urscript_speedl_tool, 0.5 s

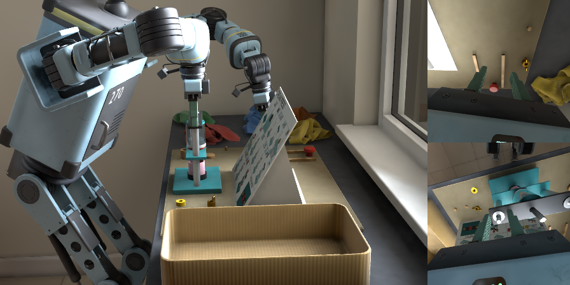R -66 430 1698, 0 100 0, -2 0 100, 36. L 167 540 2028, 17 98 -3, 22 -1 98, 51. Base. Camera 654, -1 28 96, 100 3 0

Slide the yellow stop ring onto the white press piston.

speedl(in_tool([0.053, -0.024, -0.035, 0.00, 0.00, 0.00]), a=5) # right
rq_move(172) # right
speedl(in_tool([0.000, 0.000, 0.000, 0.00, 0.00, 0.00]), a=5) # left
rq_move(136) # left
set_base([0.000, 0.000, 0.000])
